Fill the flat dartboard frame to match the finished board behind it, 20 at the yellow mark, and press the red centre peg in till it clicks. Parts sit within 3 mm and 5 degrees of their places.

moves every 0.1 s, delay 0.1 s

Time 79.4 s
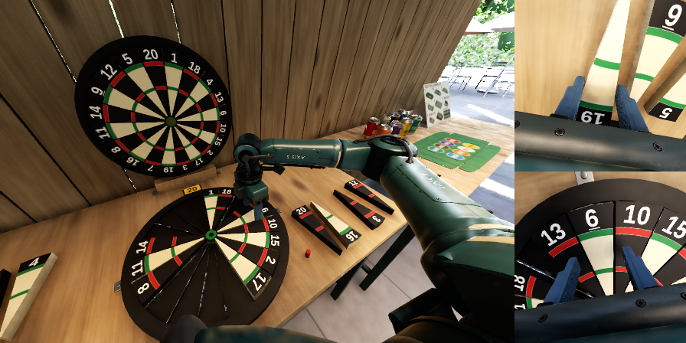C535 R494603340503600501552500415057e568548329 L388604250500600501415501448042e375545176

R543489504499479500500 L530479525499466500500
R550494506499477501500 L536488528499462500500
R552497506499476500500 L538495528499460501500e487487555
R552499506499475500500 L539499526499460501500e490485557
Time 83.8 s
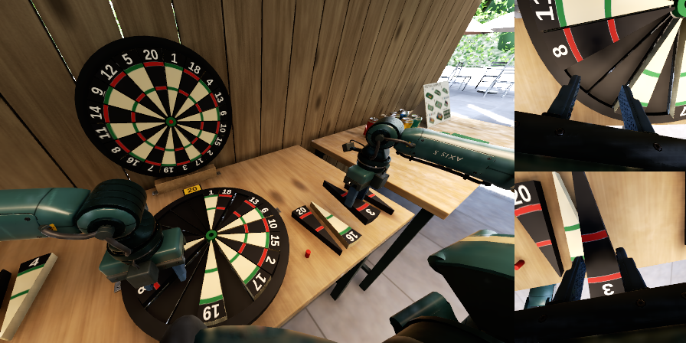C535 R566593339501600499586500551041e620542288 L448597289501600501596499528052e381526258

R442500467498500500500 L433501493499495501500
R441500467 L433501493500495501500
R441500467498500499500 L433501493500495501500
R442500467 L433500494500495501500
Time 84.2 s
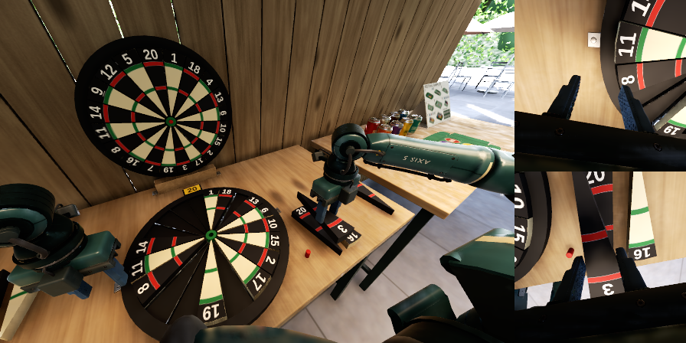C536 R541593324502600497586500551041e611543301 L419597286501600501593499536052e368530231

R442501467498500500500e449500543 L433500494500495501500
R442501467498500500500 L433501493500495500500
R442502467 L432503493499495500500
R442506467499501500500 L433507493499496501500
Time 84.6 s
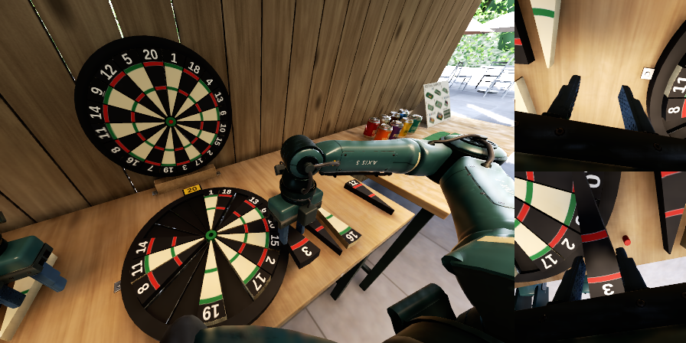C536 R516593309503600495586500552041e588543321 L389597283501600501590499543052e365536211

R444509468498501499500 L436510494500496501500
R450511472e436505512 L443512495501496501500e502500494
R459512477e449504505 L453513496500496501500e500500500
R472509484 L468510498500497501500e500501502
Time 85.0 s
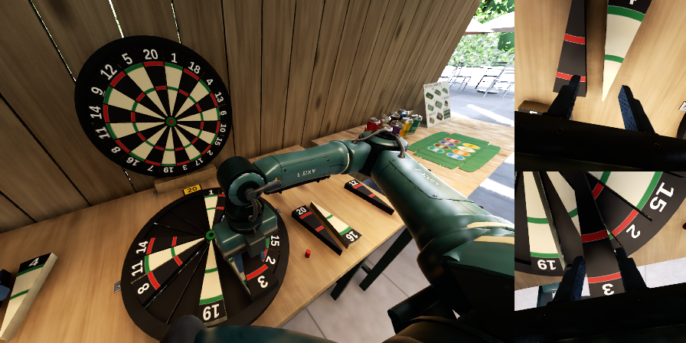C536 R492596295505600492586499551041e558546330 L362601280501600501588499548052e366538205

R483506491499500500500 L481508499500498501500
R493503497 L492503501
L498501500
hold
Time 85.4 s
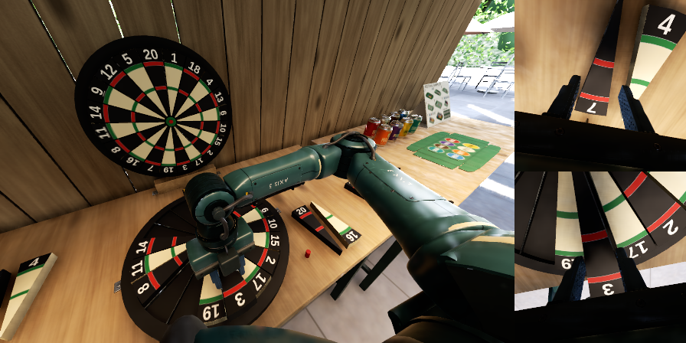C536 R484599291505599491586500551041e547547330 L352604279500600501586499551052e366538206

hold
R499510502500499501500 L503507496500501500505
R498519504501499501500 L505513493
R498518505 L504515494
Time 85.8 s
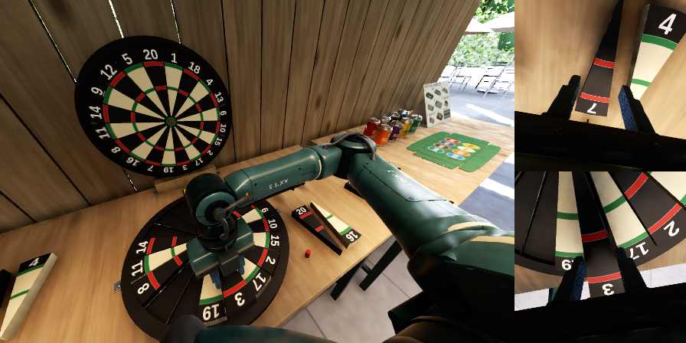C536 R483601291504600491586501551041e548548330 L352605279500600501586500551056e366539205

R497512506 L501513498
R496507507501500501500 L500512500
R496504507502500501500 L500509500
R498504504503500502500 L500505500
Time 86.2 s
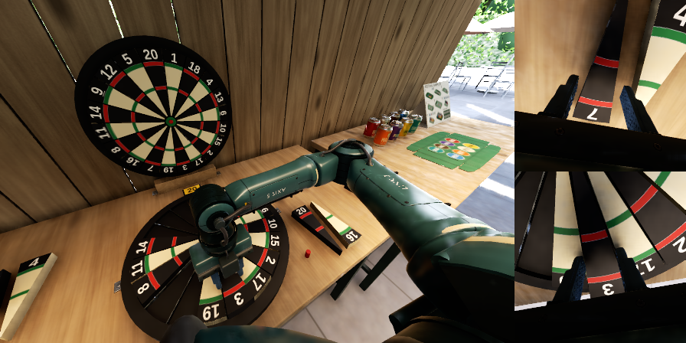C536 R482607293504600493586501552041e548551330 L353611277500600501586500550057e366540204

R500505500503500502511 L500503500500500500480
R500503500502500502500 L500502500
R500501500501500501500
hold
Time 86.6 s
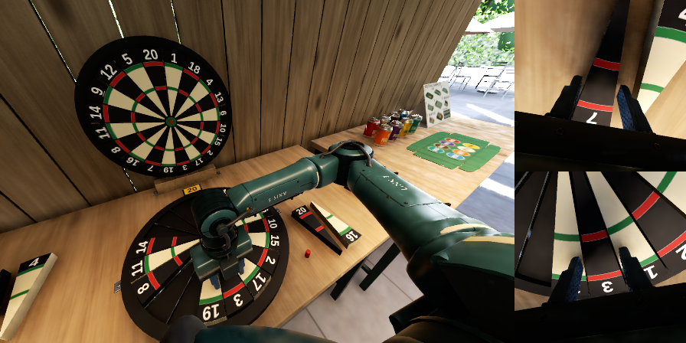C536 R481609294501600496586501551049e548552330 L353613277500600501586500550048e365540205

R500498499 L500497500
R500490500 L500484500
R501480501500500500505 L502470501500500500494
R508478504 L510464501500502500500
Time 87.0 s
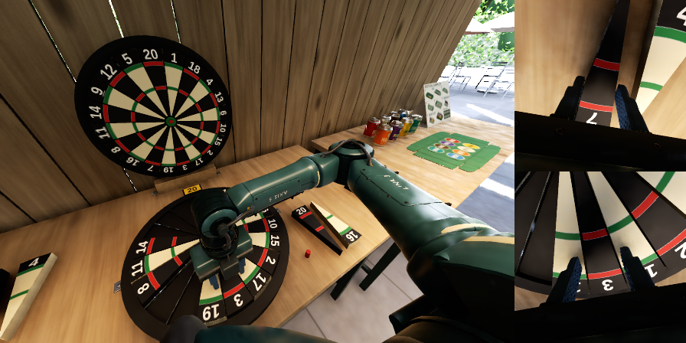C536 R481607294501600497586501551052e548551330 L353610277500600501586500550042e366540204

R516481508 L522467502499504500500
R530485514 L541473505499507500500
R541488521 L557479507499510500500
R548493524 L565487507498511500500e499490515
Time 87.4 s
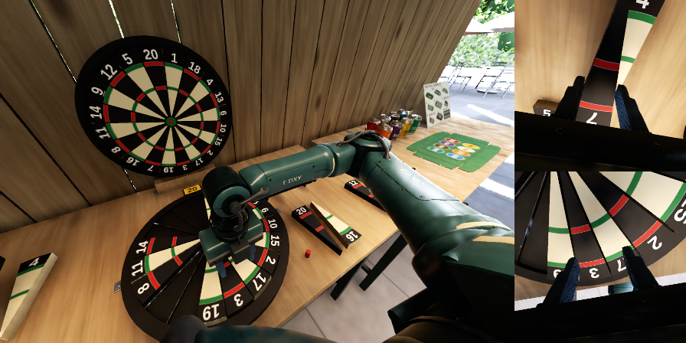C536 R489598298501600497586501551057e557546330 L363596278500600500589500545041e366538203

R550497525 L568494506498511499500e499487522
R550499526501500500500 L568498507498511499500
R550500525 L569500507498511499500
R551501525 L569501507498511499500
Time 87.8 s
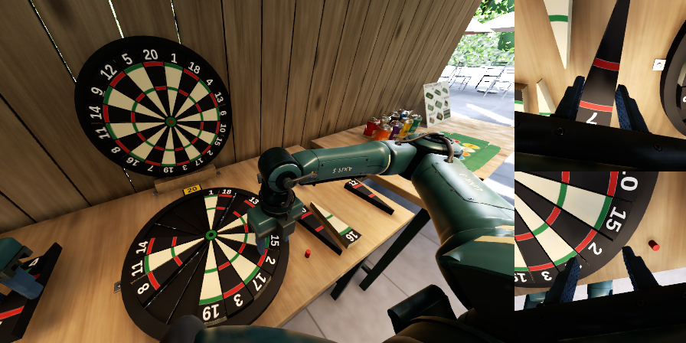C536 R510596309500600498586501551057e584545323 L392592281499600498596502529041e365534212

R551501526 L569501507499511499500e510483552
R551500526501501500500 L570501507499511499500
R550502525 L569502507498511499500
R550506525 L569506507498511498500
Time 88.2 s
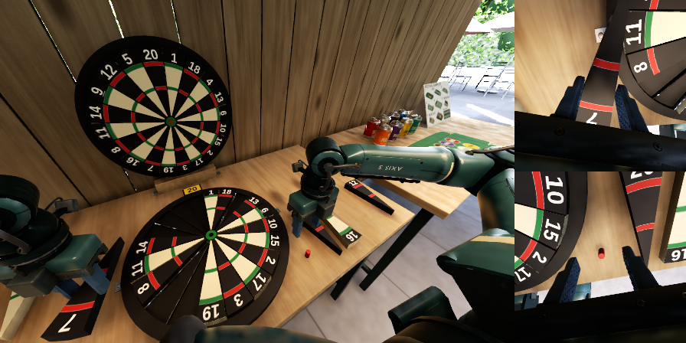C536 R532597321500600499586501551057e606544307 L423593284498600496599502513041e370527235

R550510525 L567509507498511498500
R544513522 L560511506499510498500e538499554
R536514517 L549512505499508498500e535500542
R524512512501500500500 L534510504499506499500e526503529
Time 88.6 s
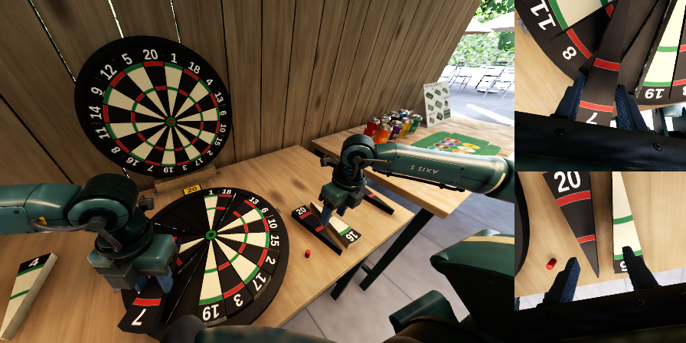C536 R553601331500600499586501551057e617543292 L451596286499600493600501496041e384525262

R514508507 L520506503
R506503503 L509503502500501499500
hold
R500500500
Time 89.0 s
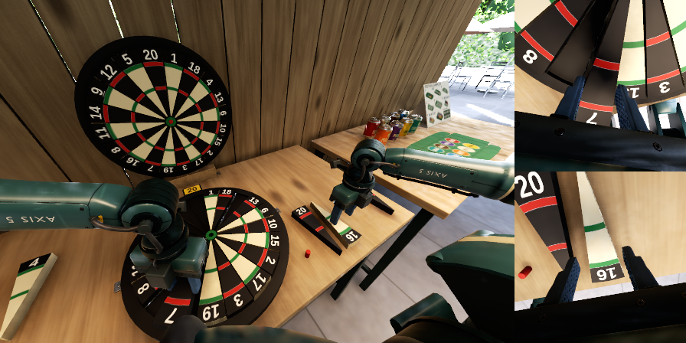C536 R560604335500600500586500551057e619543288 L461599288499600492600500490041e392526270

hold
R500501500 L500501500
R499506500 L500510501501500500500
R499512500 L500518502501501500500
R499515500 L501517504
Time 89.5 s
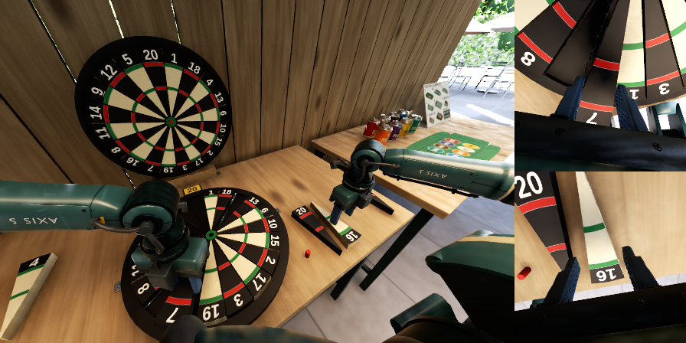C536 R561605335500600500586500551057e619543288 L461600288499600492600500490041e392527271

R500515500 L501512506
R500512500 L501508508501500500500
R500509500 L501505508502500500500
R500505500 L500504504504500500500
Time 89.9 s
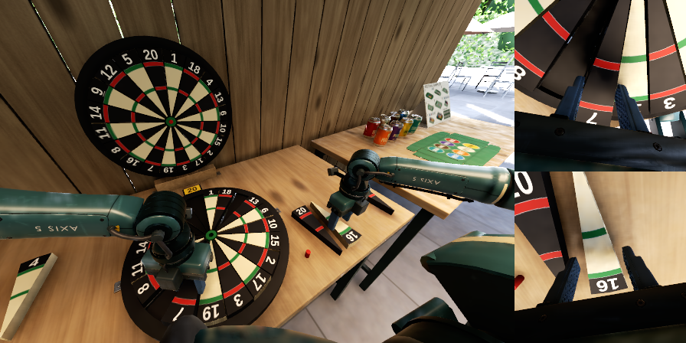C536 R560611335500600500586500551057e619544289 L462607290499600493599500490041e393531272

R500503500500500500480 L500504501505500499511
L500503500
hold
hold
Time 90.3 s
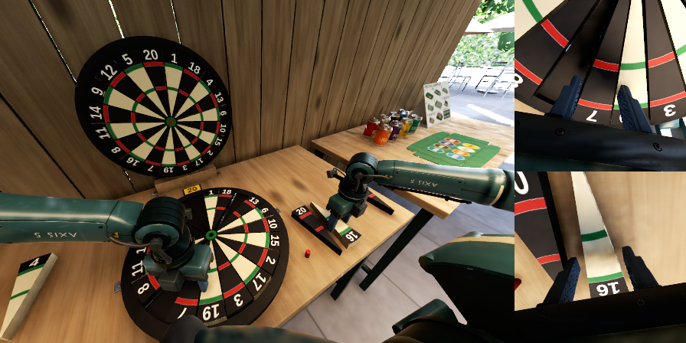C536 R560613335500600500586500551057e619545290 L462609292500600498599500490052e393531272

hold
hold
hold
hold
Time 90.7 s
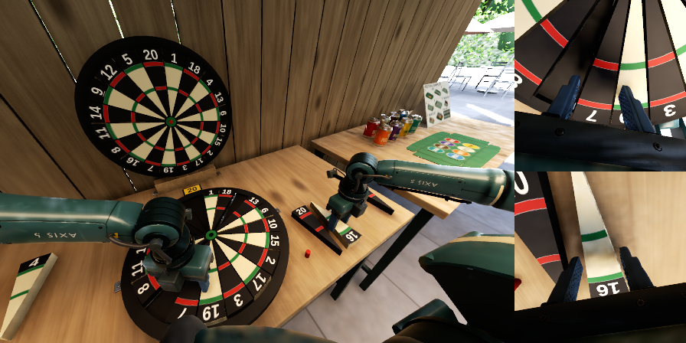C536 R560613335500600500586500551046e619545290 L462609292500600498599500490052e393531272

hold
hold
R500497500500500500494 L500498500
R500484500 L500490500
R498470500 L498480500500500500504
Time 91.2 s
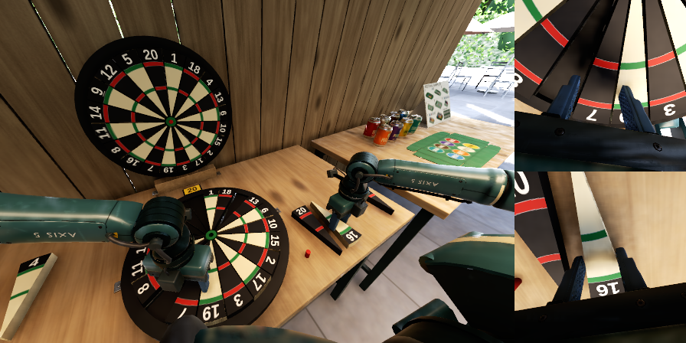C536 R560612335500600500586501551042e619544289 L462608291500600498599500490052e393531272

R490465496500502500500 L490478497500498500500
R479467491500505500500 L479481493500497500500
R463472485499509500500 L463485488501495500500e471490465
R448479479498513500500e479497534 L448489481500492501500e461493449
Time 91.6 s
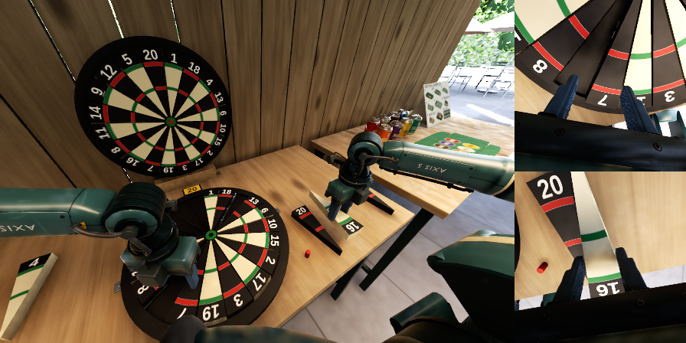C536 R556599333500600500588500548042e618543290 L457600290500600498600500492056e388527267

R440487476498514500500 L441494477500491501500e458501437
R438494475498515500500 L439497474500491500500e463509429
R438499474498515501500 L440499472500492500500e470513423
R438500474499515501500 L440500470500492501500
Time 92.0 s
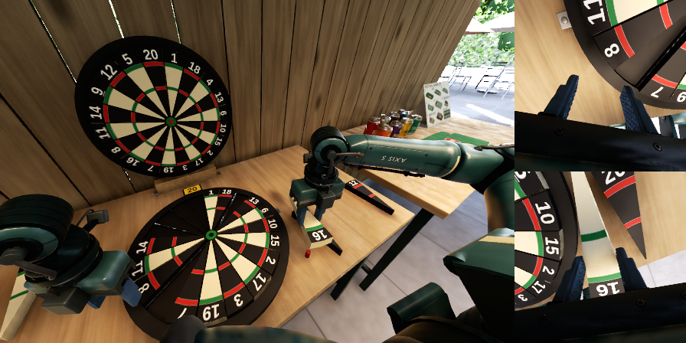C536 R528593321500600497597501526042e605542308 L429597279500600499600500506056e371527240

R439500474499515500500 L441501469500491501500
R438500475498515500500e437498534 L441501467500491501500
R438500475498515500500 L443501465500492501500
R438500475499515501500 L444500463500492501500
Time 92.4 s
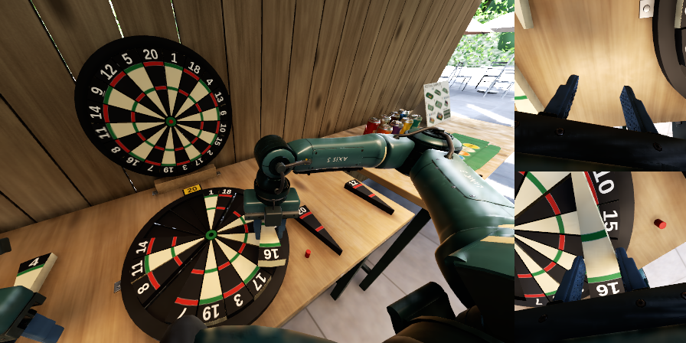C536 R501593310499600495600501504042e580542325 L404597265500600500598500519056e366537204

R439501474499515501500 L444501462500491501500
R438503474498515500500 L445502460499491501500e527529445
R439506475498515500500 L447506458499491501500
R441509476499514500500 L450511458500492500500
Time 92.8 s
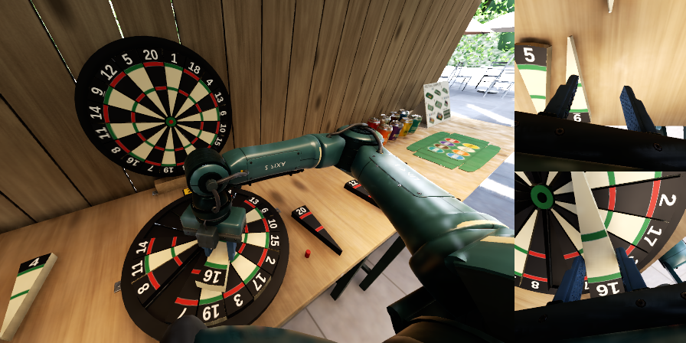C536 R474594298498600493598500481042e549543331 L380597248500600501595500532056e376550175

R448511479499513500500 L457514462500492500500
R456512482499512501500 L464514468500493501500e519511481
R470510488499508501500 L475511477499495501500
R483506494499505500500 L485507486499497501500
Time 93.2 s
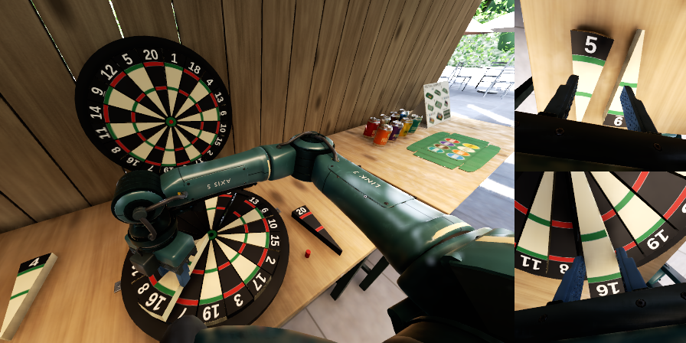C536 R453598289497600491593499463042e525545326 L363603233500600502591499542056e387557162

R493503498 L493504494
R498501500
L500500500
hold
hold
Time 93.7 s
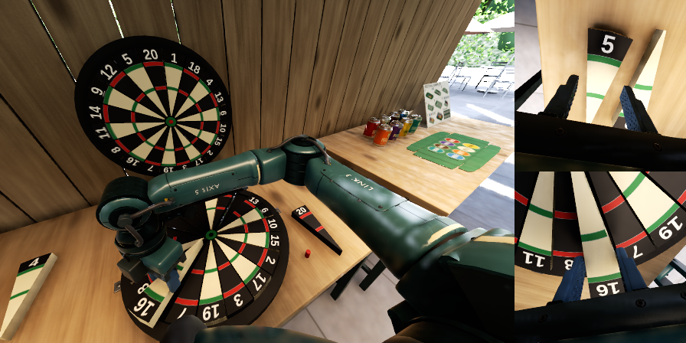C536 R450600288497600491592499461042e520546324 L360605230500600501590500544056e388557160

hold
R500509502501501501500 L500506500
R500517504 L500513500
R502517505 L500515500
R503512507501500500500 L500513500
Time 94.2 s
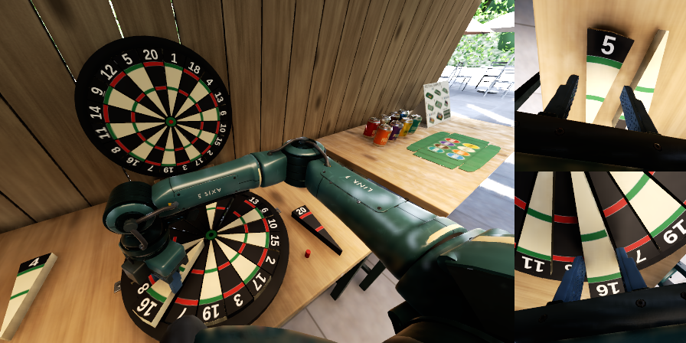C536 R450602289496600491592500460042e521548325 L360606230500600501590500544056e388557160

R503508507 L500511500
R503505507502500499500 L500509500
R502504504504500498500 L500506500e502504498
R500504501504500498511 L500503500500499500480
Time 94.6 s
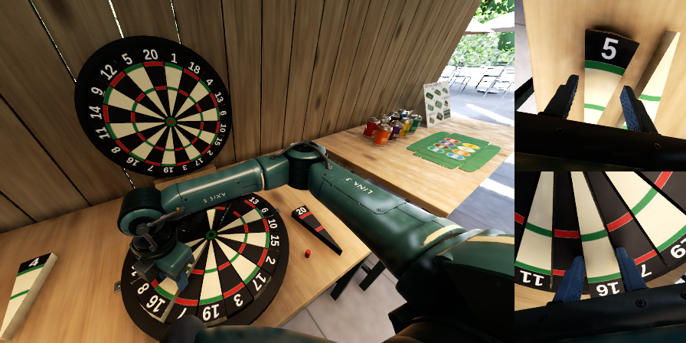C536 R451607292497600493592500460042e522550325 L360612230500600501590500544056e388556160

R500503500503500499500
L500500500500500500500
hold
R500498500 L500498500
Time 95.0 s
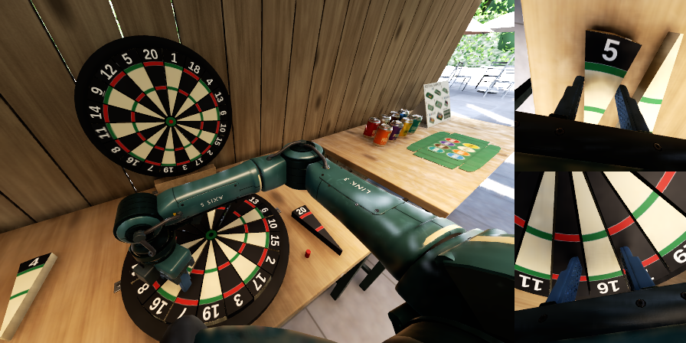C536 R451608292498600497592500460053e521549325 L360613230500600501589500545042e388557160

R500489499 L500484500
R501480500500500500504 L501470501500500500494
R507479503500498500500 L505465508500499500500e494499506
R514482507500495500500 L511467518500498500500e488497511
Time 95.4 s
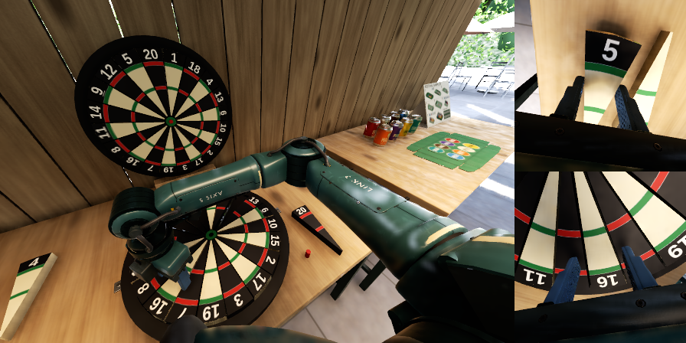C536 R452604292499600498592500460057e521547325 L360606230499600501590500545042e388557160

R526485514500492500500 L520472532501497501500e480493522
R536488518500489500500 L528480544500496501500
R542493521500487500500 L533487551501496501500
R544497522500487499500 L535495552501496500500
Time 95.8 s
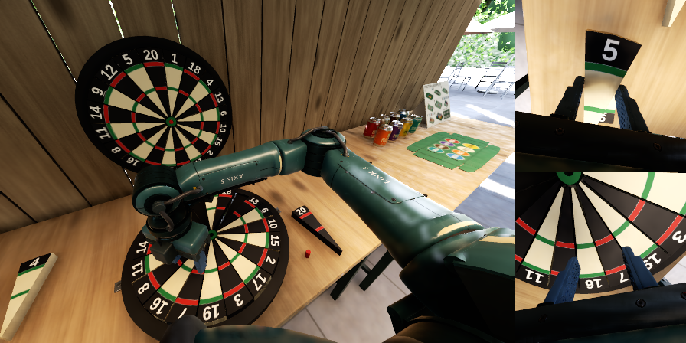C535 R462597298498600498596501471057e532543329 L369594243498600501587501549042e380553170

R545499522500487499500 L535499552501495500500
R545499522500487500500 L534500553501495500500
R544500522500487500500 L534501554502495500500
R544500522500487499500 L534501554502495500500
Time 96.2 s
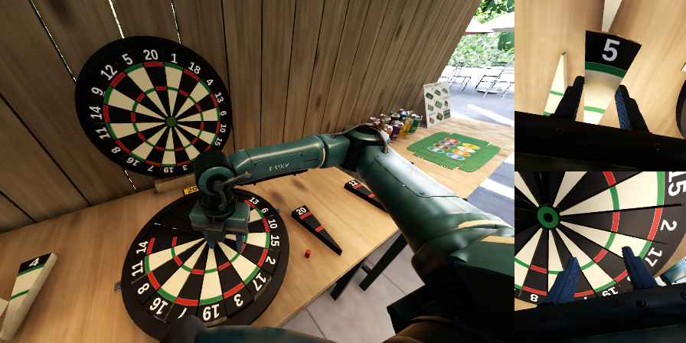C536 R482597307499600498600501491057e555543331 L384593266497600502584501554042e368542192

R545500522501487499500 L534500554502495501500e497474567
R545500523501487500500 L535500554501495501500
R545500523500486500500e547497483 L534499554502495500500
R544500522500486499500e545495480 L534500554502495500500
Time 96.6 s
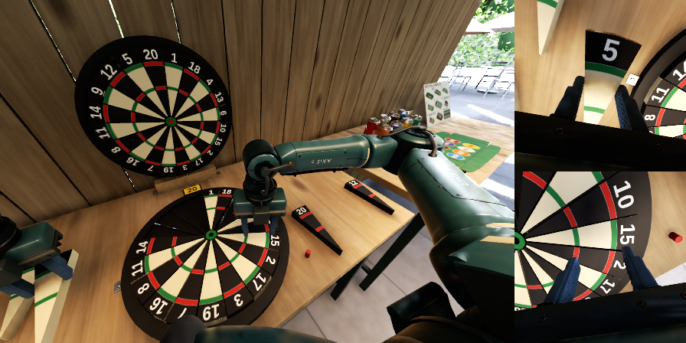C536 R501596318499600499599501511057e577543326 L399593290496600503580501561042e366531222

R544500522500487500500 L534500555502495501500
R544503522500487500500 L534500554502495501500
R545507522501487499500 L534501554502495500500
R544510521501487499500 L533502555502495500500
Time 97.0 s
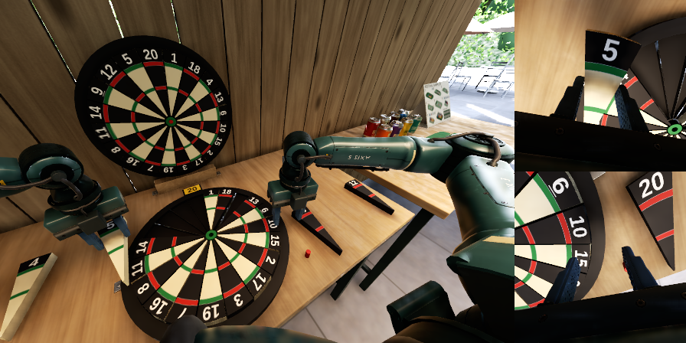C536 R521597327499600499595501531057e596542316 L414593313495600504575501566042e375526249

R538513519500488499500 L533505555502495500500e539503549
R531515516500489500500 L533508553502495500500e543504545
R522512510500492500500 L528510546502496501500e541509538
R513507506501496500500 L522510538502497501500e535510528
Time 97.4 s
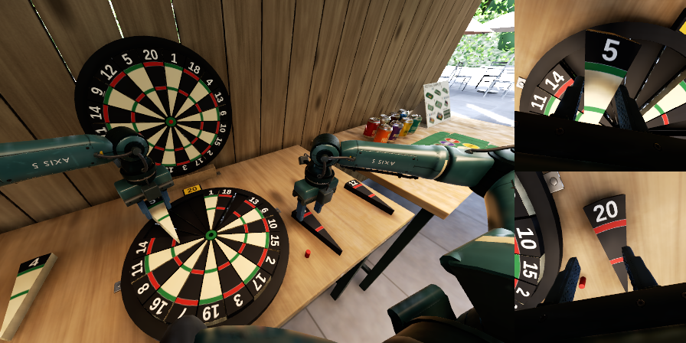C536 R537602336499600499588501547057e606544306 L430595336495600505569500572042e393528271

R505503503501498500500 L515508527502498500500e525510519
L508506516501498500500e515507510
L502503508
hold
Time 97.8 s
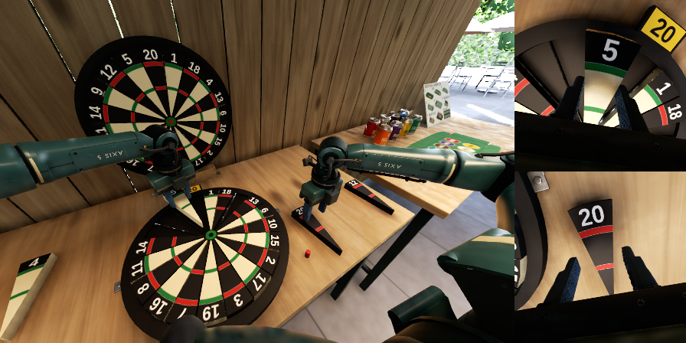C536 R541604338499600500586501551057e608544304 L438599348494600506567499575042e405532280

R500500500
hold
R500501500 L499501500
R500506500 L500510499
R500512500 L501519499
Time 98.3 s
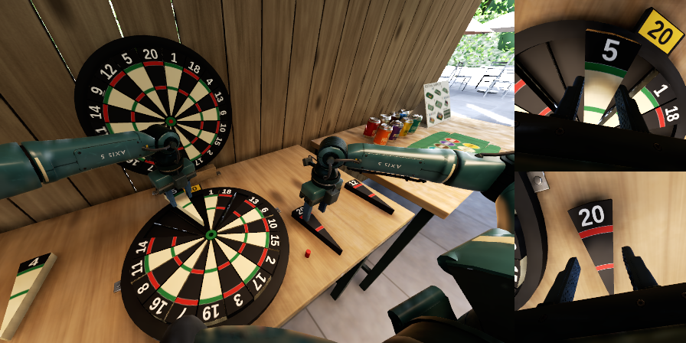C536 R541604338499600500586501551057e608544304 L438599349494600507566499575042e405532281

R500515500 L502518498
R500514500 L504512496
R500512500 L506507495
R500509500 L506505495499500499500
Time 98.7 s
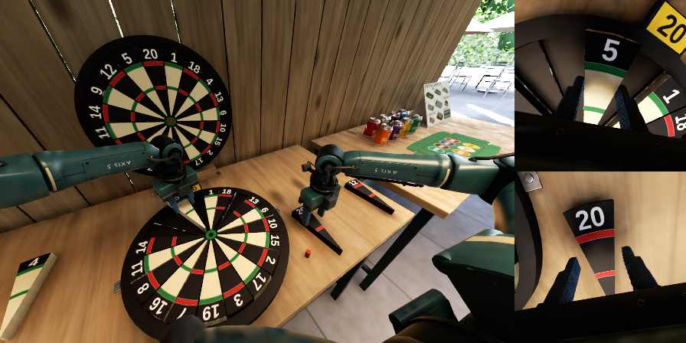C536 R541610338499600500586501551057e608546305 L439606348494600507566499575042e405535281

R500506500 L503507497497500496500
R500503500500500500480 L500509499495500494510
L499506501
L500502500499500499500
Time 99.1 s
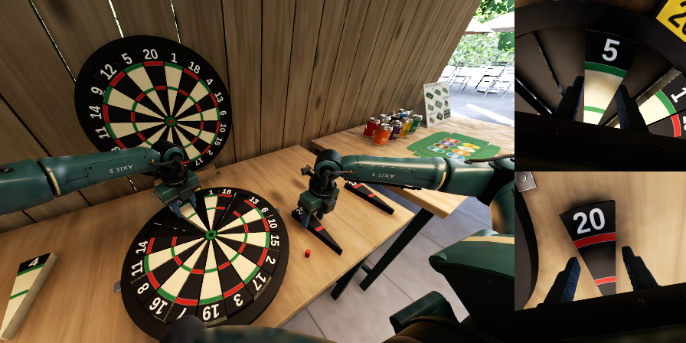C536 R541613338499600500586501551054e608546305 L440609347499600502566499575043e405538281

hold
L499500500
hold
R500497500500500500494 L500498500
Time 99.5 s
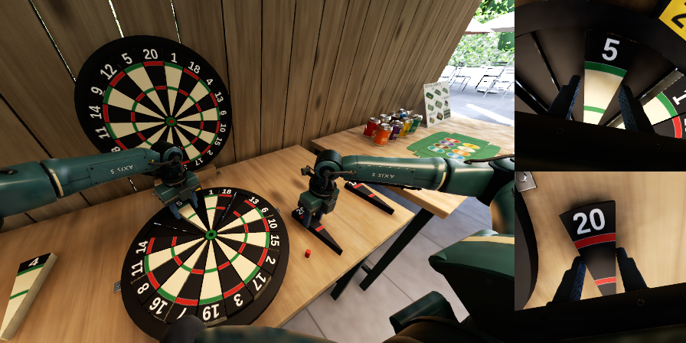C536 R541613338499600500586501551042e608546305 L440609347500600502566499575052e405538281

R500484500 L500489500
R498469500 L498480500500500500505
R489465502 L491477495500501500500
R476467504e485490517 L482479488500502500500
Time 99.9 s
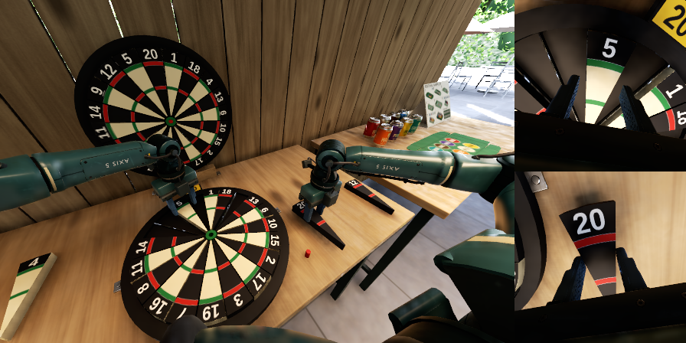C536 R540604338499600500586501551042e608545305 L439604347500600502566499575057e405536281

R457473508501500500500e470490530 L465483478500504500500
R441479511 L451486468499506500500
R433488512501500501500 L443492463499506500500
R430494512502500502500 L442497463499506500500
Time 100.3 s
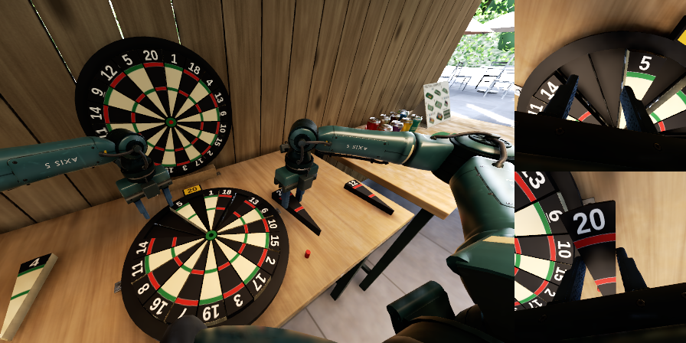C536 R523595341499600501586500551042e595542317 L425598338499600502571499571057e391531271

R430499512 L442499462500507500500
R430500512502500501500 L442500462500507500500
R430501513502500501500 L442501462499506500500
R430502513502500501500 L443502463499506500500
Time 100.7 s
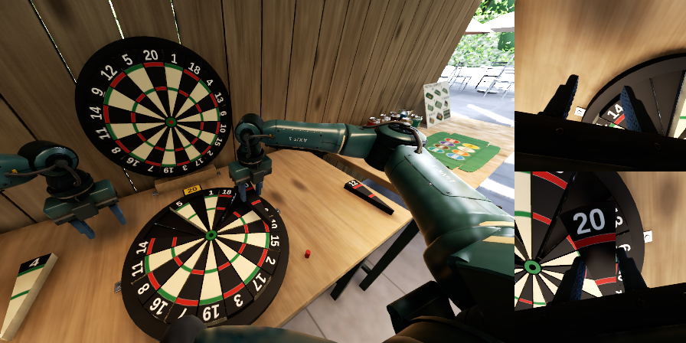C536 R489593346498600502586501551042e567542329 L396597319500600502578499563057e375532250

R430507513502500502500e431498501 L442506462499506500500e484504456
R432511513503500502500 L443510463499507500500
R441512512 L451513468500506500500
R451513510502500501500 L459514473500505500500
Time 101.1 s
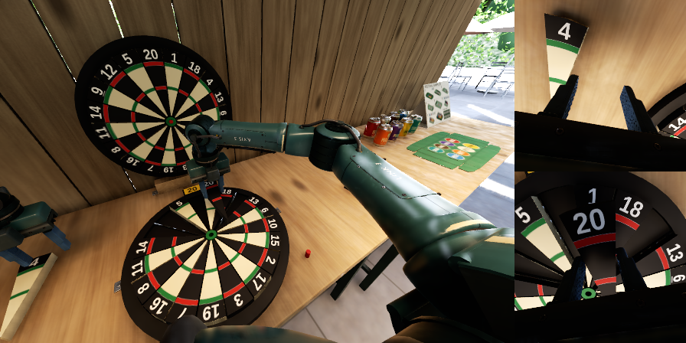C536 R458596351496600504586501551042e537541330 L371600303500600501584499555057e367534230

R467511508 L472511482500504500500
R481508506 L484508489
R492504504501500501500 L493503496
L498501499
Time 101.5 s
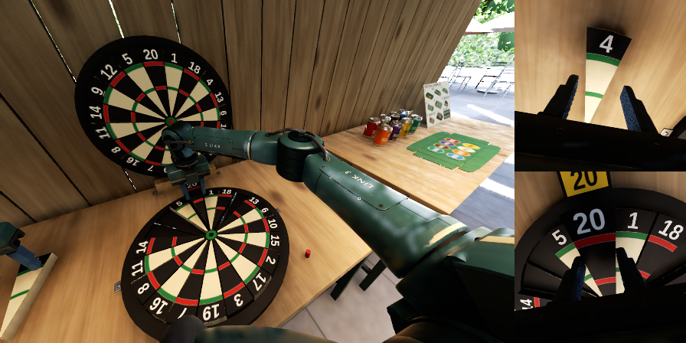C536 R445600353496600505586501551042e518543324 L361604296500600502586499551057e366537221

hold
hold
hold
R501509500 L500506500
R501518500501500501500 L500512500
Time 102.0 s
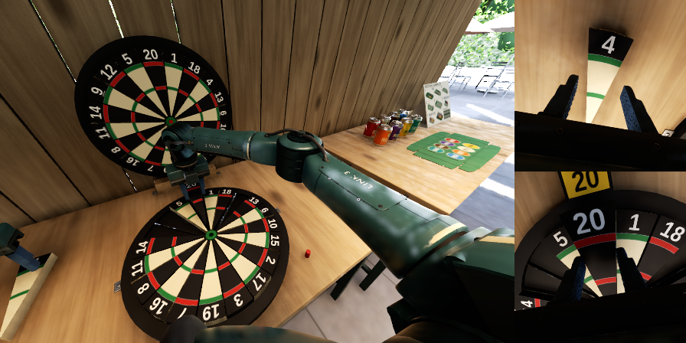C536 R445600354495600506586501551042e518544324 L360604296500600501586499551057e365537221

R502518498 L500515500
R503512495 L500514501
R504507493499500499500 L500511500
R504505494498500499500 L500509500
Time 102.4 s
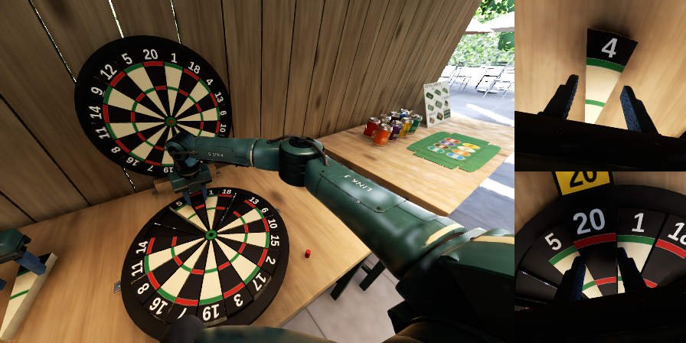C536 R446607352494600507586502551042e520547324 L360610296500600501586499551057e365539222

R502504497497500498500 L500506500
R500504499496500497510 L501504500499500500480
R499503500
L500500500
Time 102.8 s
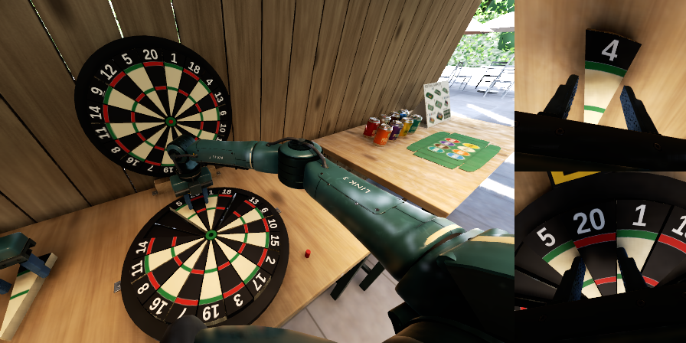C536 R447609351497600503586501551043e519548324 L360613296500600501586499551057e365539223

hold
hold
hold
R501499500 L500497500501500500494
R501490500 L500484500
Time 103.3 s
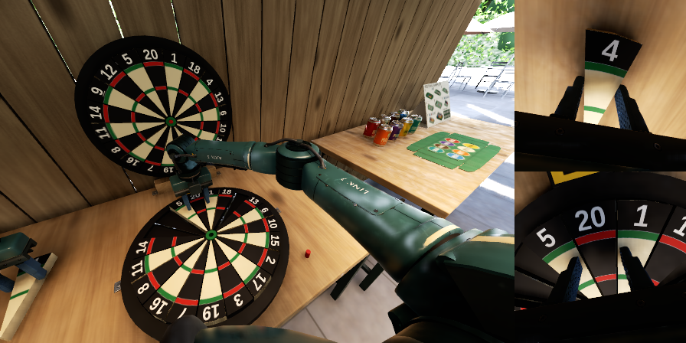C536 R447609351498600502586501551052e518548324 L360613296500600501586500551042e366539223

R502480500500500500505 L501470501500501500500
R509477501 L508464504500502500500e501486501
R521481503 L518466509500504500500e502486507
R541485507499501500500 L532472517500508500500
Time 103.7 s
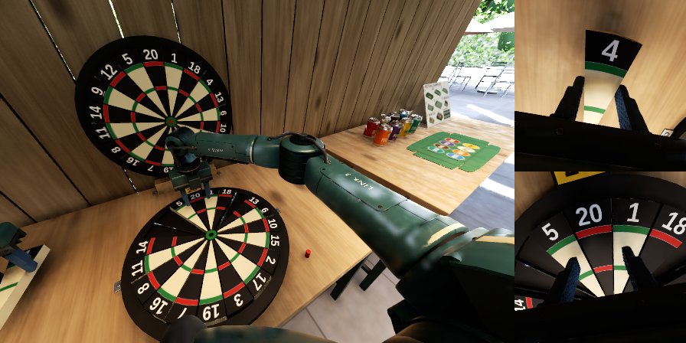C535 R449602351498600502586501551057e521545325 L362602296500600502587499550042e366536221

R557489509 L544479524501511500500
R565494510 L551488527501511500500
R568498509499501500500 L553495528501511499500
R569500510 L553499528501512499500
